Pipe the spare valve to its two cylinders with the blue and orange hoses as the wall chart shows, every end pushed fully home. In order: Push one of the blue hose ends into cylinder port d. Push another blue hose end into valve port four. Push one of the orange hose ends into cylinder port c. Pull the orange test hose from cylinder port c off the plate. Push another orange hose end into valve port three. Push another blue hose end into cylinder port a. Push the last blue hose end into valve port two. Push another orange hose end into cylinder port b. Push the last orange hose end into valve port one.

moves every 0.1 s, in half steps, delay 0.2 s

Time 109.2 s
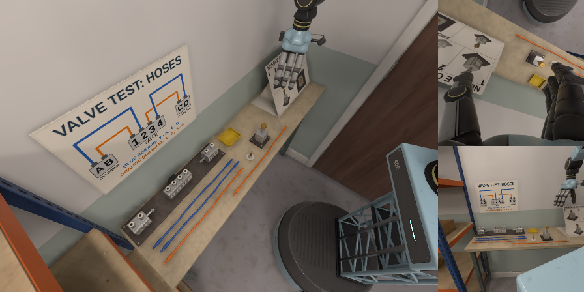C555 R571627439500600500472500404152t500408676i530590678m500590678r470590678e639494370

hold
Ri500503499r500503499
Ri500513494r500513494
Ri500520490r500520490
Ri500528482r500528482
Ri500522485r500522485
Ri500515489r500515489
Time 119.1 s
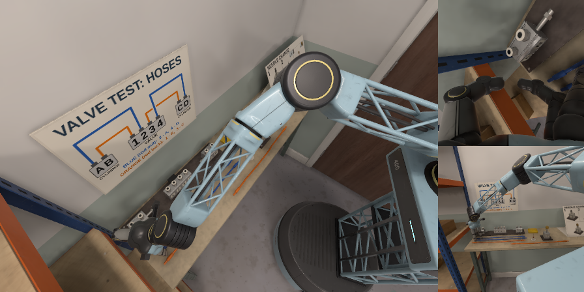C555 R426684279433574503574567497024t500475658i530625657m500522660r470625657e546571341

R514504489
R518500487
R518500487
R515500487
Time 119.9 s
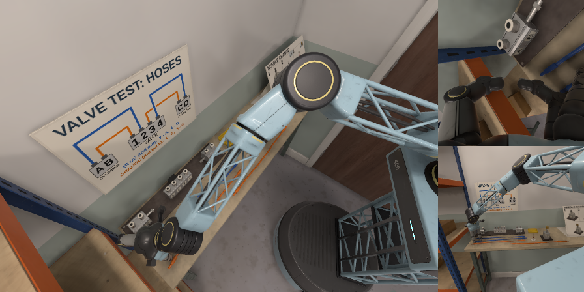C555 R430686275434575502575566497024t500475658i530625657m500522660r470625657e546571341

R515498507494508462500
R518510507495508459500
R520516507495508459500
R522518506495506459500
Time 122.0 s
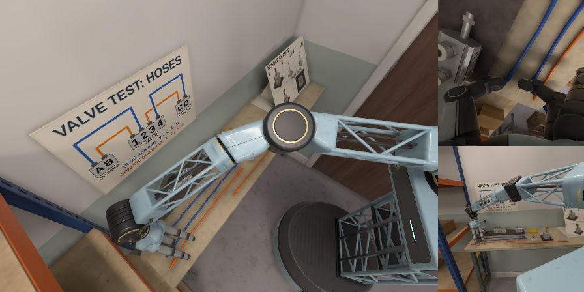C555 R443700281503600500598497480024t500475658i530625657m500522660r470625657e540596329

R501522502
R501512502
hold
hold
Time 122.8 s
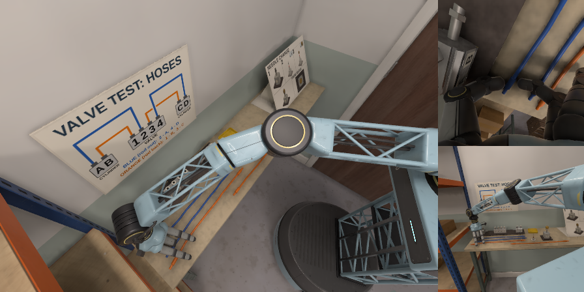C555 R442707282502600500598498481022t500476657i530625657m500522660r470625657e540599328

Rt500503501m500495500
Rm500495500
Rt500500501m500499500
Rt500501499i500498502m500496498r500498502
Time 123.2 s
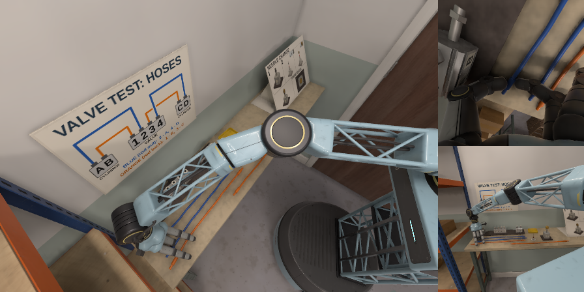C555 R442707282503600500598497481012t500481658i530625657m500516660r470625657e540600328

Rt500501498i500495504m500496497r500495504
Rt500503498i500494505m500494497r500494505
Ri500495504r500495504
Ri500494505m500497499r500494505
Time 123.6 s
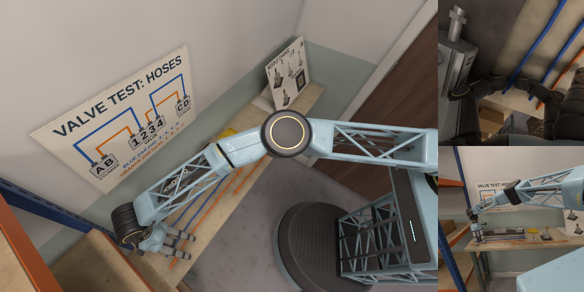C555 R442707282503600500598497481010t500481658i530624657m500515660r470624657e540600328

Ri500493505m500496499r500493505
Rt500503499i500492506m500495499r500492506
Rt500502499i500492506m500496498r500493505
Rt500503499i500492505m500495498r500492505
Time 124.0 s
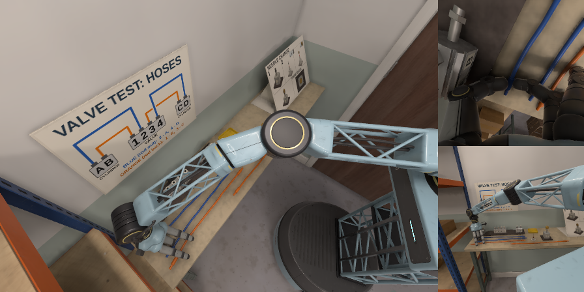C555 R442707282504600500598496481008t500482657i530617664m500513659r470616664e540600328

Rt500504499i500492505m500494498
R500502500m500494497r500494504
Rt500505498i500492505m500493496r500493504
Rt500505498i500492505m500492496
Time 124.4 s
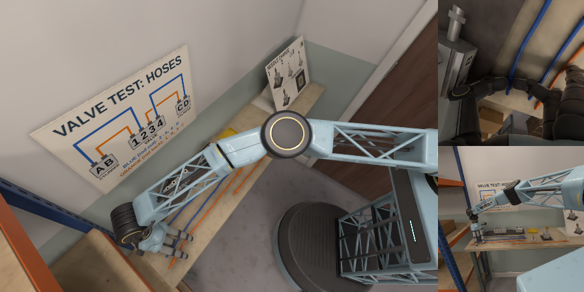C555 R443707282505600499598495481005t500483657i530612667m500512659r470609669e540600327

R500490503501500504500t500506497i500494504m500491495r500497501
R502470506506500508500i500497502m500490495r500499500
R509440508512498513500t500507497i500500499r500503498
R522414509517496517500i500502498m500489494r500503498
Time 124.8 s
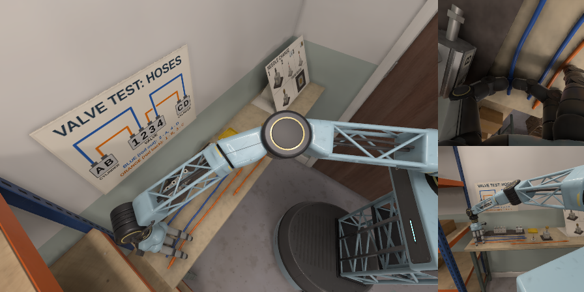C555 R443706282505600499598495481005t500484657i530609669m500512659r470607670e540600328

R528400511523492521500t500508496i500502499m500488493r500502499
R533396515525492521500m500487493
R539396516528492521500m500486492e531376515
R543396515527490520500t500509495
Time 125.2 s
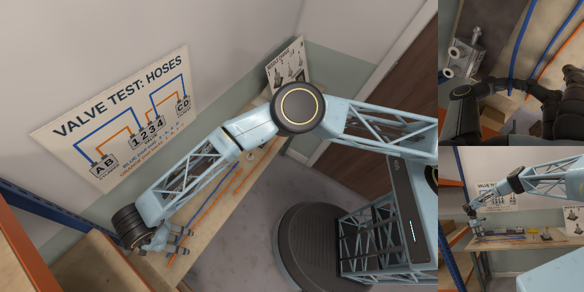C555 R446691284493599510598509484004t500484658i530608669m500511660r470608669e543581335

R549398513526488518500m500485491
R552398514526488518500i500499500m500484491
R557400513525488517500
R559404513522488513500t500510494i500499500m500483490r500499501
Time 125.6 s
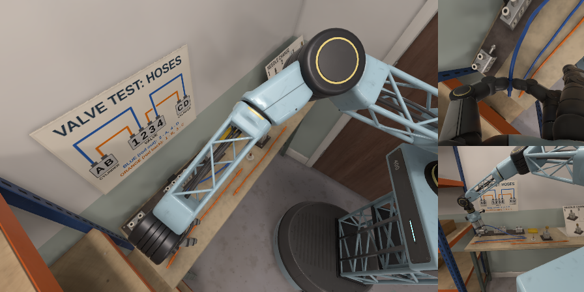C555 R454670287476593527596526494004t500484658i530608669m500511660r470608669e550555337

R564408513518486511500
R568410512517484510500t500511493i500498501m500482488r500497502e561408505
R573412511518484507500e565412507
R574414510516484505500t500512492i500498502m500481487r500497501
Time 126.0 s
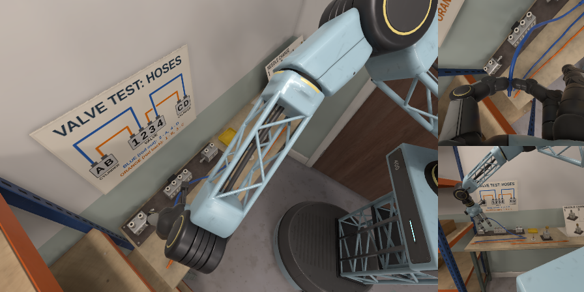C555 R466651290462585537592537508003t500484658i530607670m500511660r470608670e561533337

R575418512515482504500
R578418512514480502500t500513492i500498502m500479486r500498501
R581422512514478499500
R584426513515476497500t500514491m500478485r500498501
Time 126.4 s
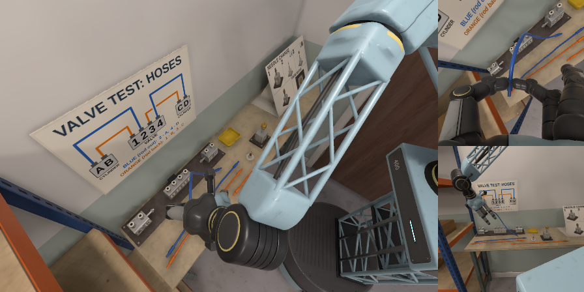C555 R481633292453578541588541524003t500484658i530605671m500511660r470604671e576514338

R586430516516474495500e607422501
R586434519517472493500t500515491m500477484r500497501
R578444522517470490500
R568456522519468489500t500516490i500499500m500476483r500498501
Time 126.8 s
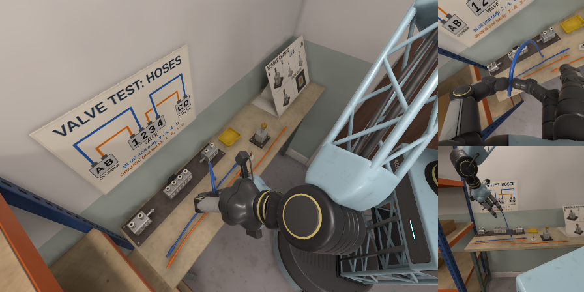C555 R498618295446574540582537543003t500484658i530604672m500511660r470602672e596497338

R557468523521468487500m500475482r500498501
R543478525521470487500t500516489i500498501m500474481r500498502
R532486526522470486500t500517489i500496502r500498502
R523492528523472488500e543484491
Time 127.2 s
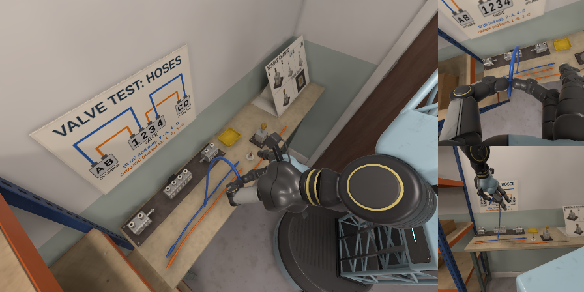C555 R513609300442572537572525565003t500485658i530602673m500511660r470600673e619485335

R513496528526472491500t500518488i500496502m500473480r500497501
R506500528527474493500
R499502528530474493500i500497501m500472479r500498501
R494502529531476495500
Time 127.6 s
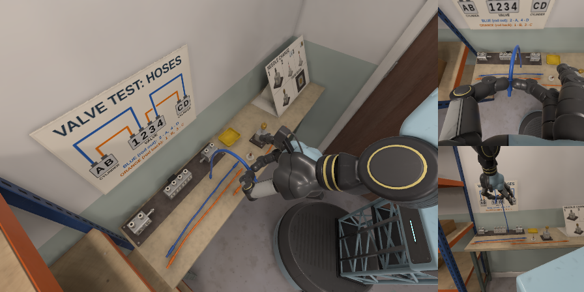C555 R518607305439570537558507581003t500485658i530599675m500511660r470597675e629481332

R491504532530476497500i500497501r500499501
R485506531530476500500
R482506533531476502500
R478508534532478504500
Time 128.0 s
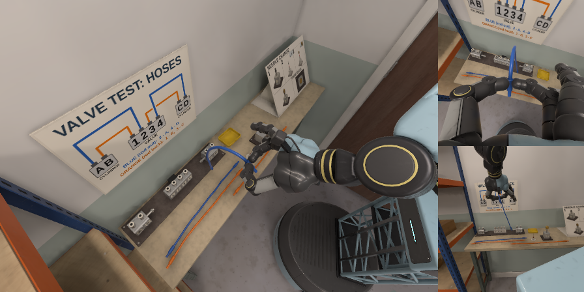C555 R517607310436565540544489589003t500485658i530596676m500511660r470596676e628481332

R474510539532478506500
R471512539530478507500e458528544
R468512544531478512500
R463514547529480516500
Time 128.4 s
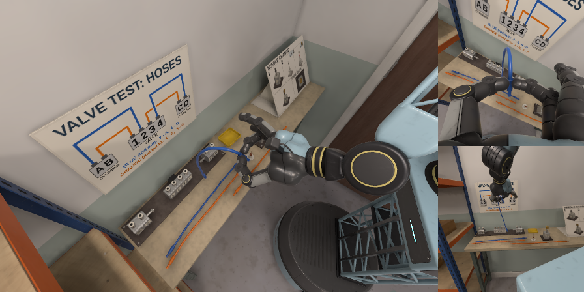C555 R513608317428555542530470591003t500485658i530595676m500511660r470595677e622484336

R456516552528480521500
R454518556525480527500
R452522560521482529500
R452528563516484533500e429592597
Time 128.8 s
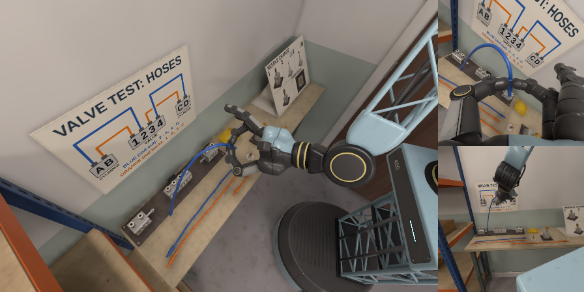C555 R504611328417538540519451585003t500485658i530595676m500511660r470595677e612492347

R452532560512486536500e428600588
R456538562507490540500e426606579
R463546557501494539500e423608561
R470562557496498538500e410610534
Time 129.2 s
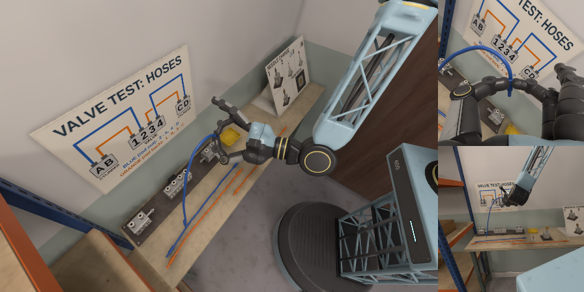C555 R494616340407515534520445581003t500485658i530595676m500511660r470595677e599508364

R481578556487502537500e407612516
R498592548480506530500e423620527
R513598548474510522500
R521596552471512514500t500517488m500473480
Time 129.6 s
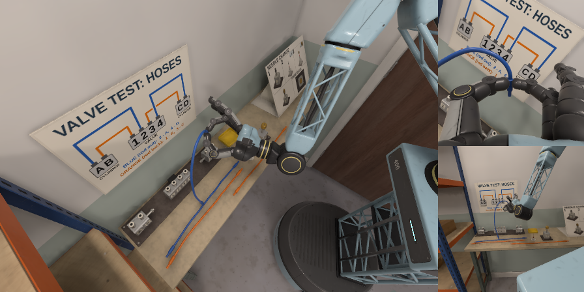C555 R488627351405492531531454583003t500485658i530595676m500511660r470595677e583528372

R523594555470512510500t500514490i500497501m500477484r500498500
R523592558469512505500t500511493i500494502m500482488r500496501
R521590562470510503500t500510493i500496502m500483489
R514586567471508501500t500512492i500500501m500480487r500499500
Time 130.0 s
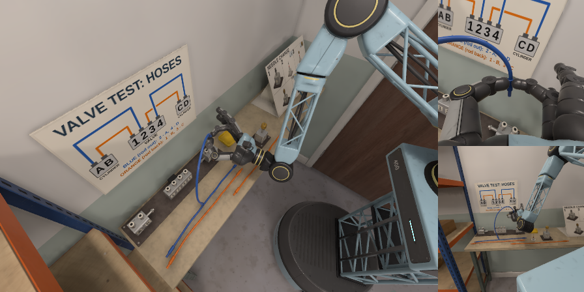C555 R491646362409489540542475587003t500485658i530594676m500511660r470594677e576551382

R507580564474506502500t500514491i500503499m500477485r500501500
R498570558480506500500t500516489m500475482r500502499
R491558549484504499500t500517488i500502499m500472479r500502499
R486540532
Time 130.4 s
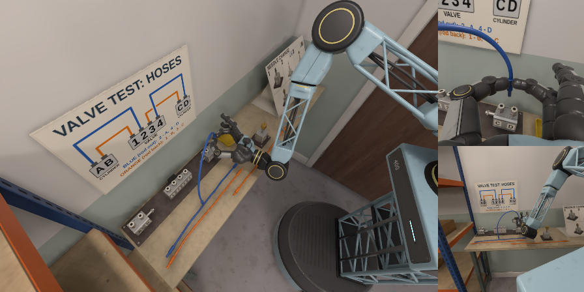C555 R494664375412496547548493588003t500485658i530592678m500511660r470592677e580566393

R485526521494500499500r500501500
R489512508
Rt500514491i500498501m500477484r500498501
Rt500511493i500495502m500482488r500494502
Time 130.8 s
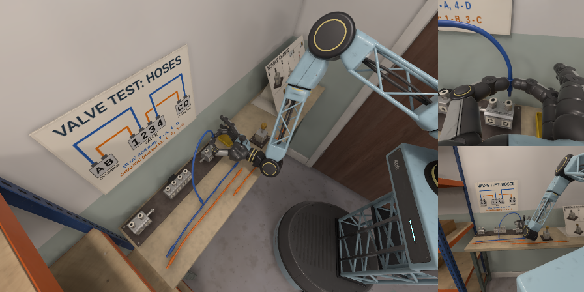C555 R492673382413499549549499587003t500485658i530594677m500511660r470593676e582573397

Rt500508495m500486492r500496502
Ri500499500r500499500
Ri500502499r500503499
hold
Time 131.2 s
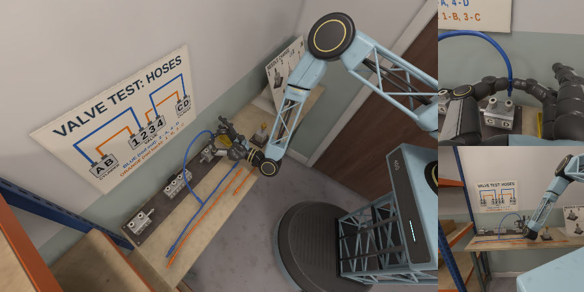C555 R491674383413500549549500587003t500485658i530591678m500511660r470590678e582573397

Ri500503499r500503499
hold
hold
hold
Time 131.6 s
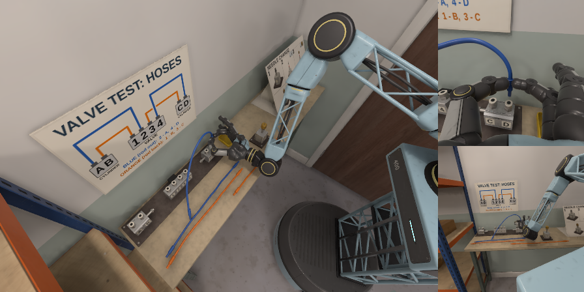C555 R491674383413500549549500587003t500485658i530592677m500511660r470593677e582573397

hold
hold
R500510500
R500522500
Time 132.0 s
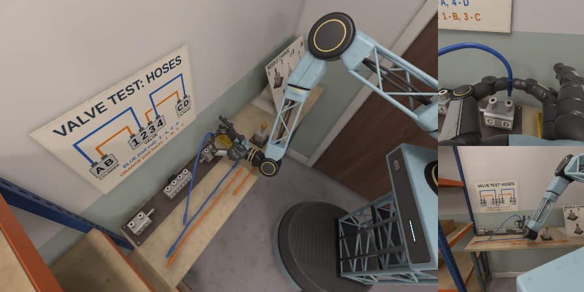C555 R491674383413500549549500587003t500485658i530594677m500511660r470593677e582573397

R500526500
R500524500
R500518500
R500516500
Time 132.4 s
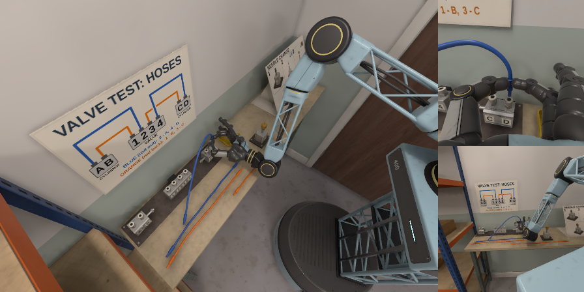C555 R491677383413500549549500587003t500485658i530594677m500511660r470593677e581576397

R500514500
R500514500
R500514500m500485490r500501499
R502516499t500511493i500501499m500482488
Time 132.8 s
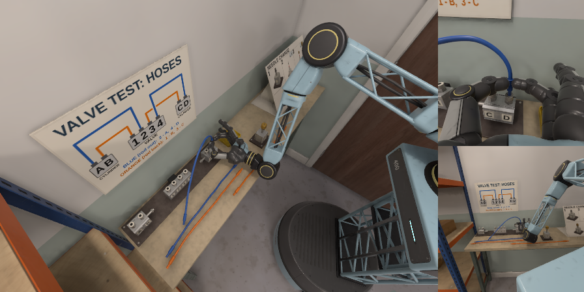C555 R491681383413500549549500587003t500485658i530594677m500511660r470593677e580579397

R502516499t500512492m500479486
R502516499t500514491m500477483
R500518500t500516490m500474481
R500520500t500518488m500472478
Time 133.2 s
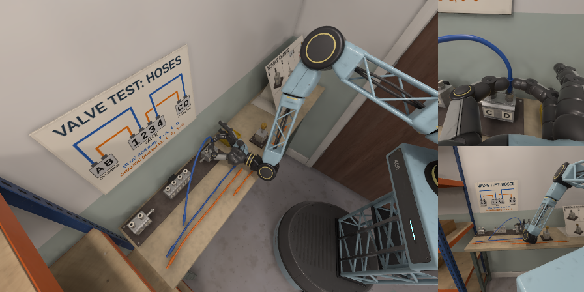C555 R491683383413499549549500587003t500485658i530594676m500511660r470594676e579581397

R502518499
hold
hold
hold
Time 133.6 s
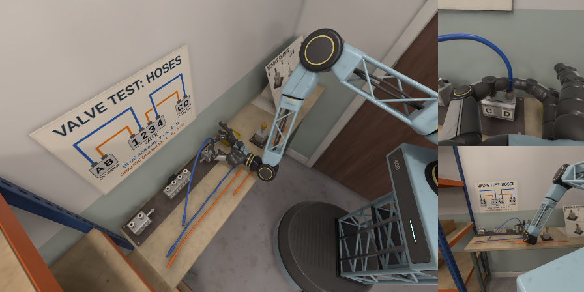C555 R491684383413499549549500587003t500485658i530595676m500511660r470594676e579583397

R502506499
R502500499
R502496499
R502494499
Rt500516490i500499501m500474481
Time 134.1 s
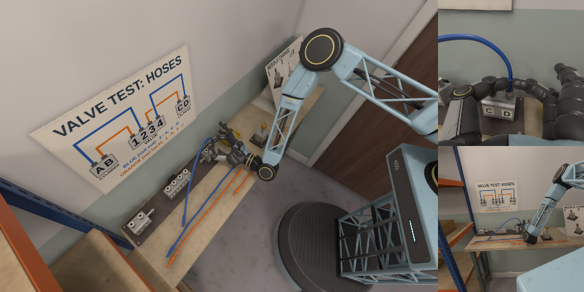C555 R491684383413500549549500587003t500485658i530595676m500511660r470594676e579582397

Rt500517488m500472478
hold
hold
R502498499
hold
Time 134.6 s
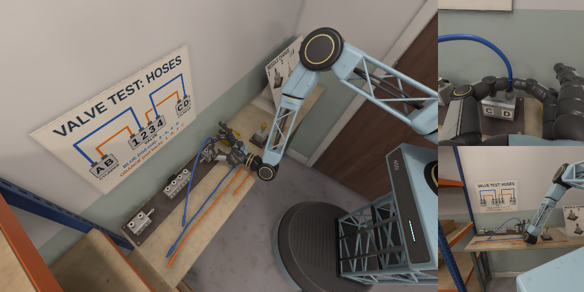C555 R491684383413500549549500587003t500485658i530594677m500511660r470594676e579582397

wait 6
R500500500t500512492m500479486
Rt500504498m500493497
Rt500499500m500500501
Rm500501500
Rt500499500
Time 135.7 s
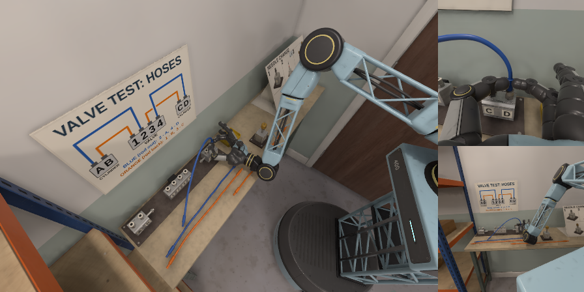C555 R491684383413500549549500587003t500485658i530594677m500511660r470594676e579582397

R500500500t500499500m500501500
Rt500496500i500502499m500504500r500502499
Rt500492500i500513493m500509500r500513494
Rt500491500i500519490m500511499r500520489
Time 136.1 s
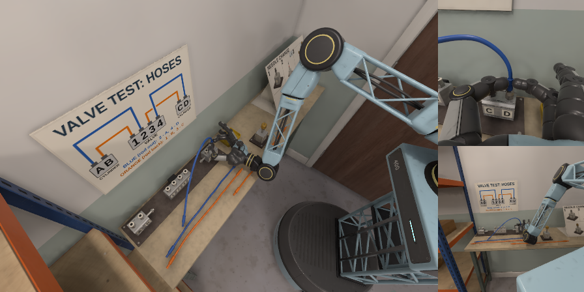C555 R491684382413500549549500587006t500483658i530594677m500513661r470594676e579582397

Rt500494500i500520488m500507500
Ri500516489m500503500r500516489
Ri500511491r500512491
Ri500509493r500509493
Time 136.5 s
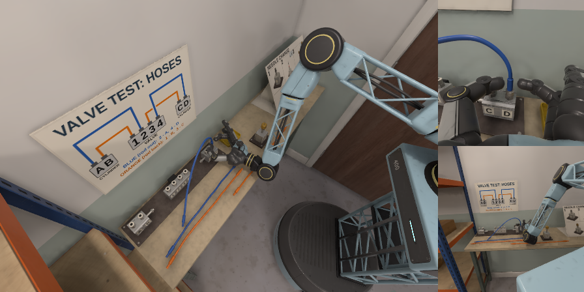C555 R491684383413500549549500587024t500475658i530613666m500522660r470613666e579582397

Rr500505496
R503498498i500503497
R519492486498500494500t500501500i500501499r500501499
R534484472495500489500
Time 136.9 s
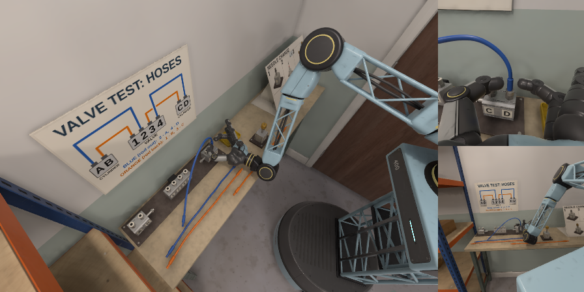C555 R491684383413500549549500587024t500475658i530624658m500523660r470624658e579582397

R545480457489502481500
R545482450484504475500r500503497
R541482440481506471500
R534480435480508470500
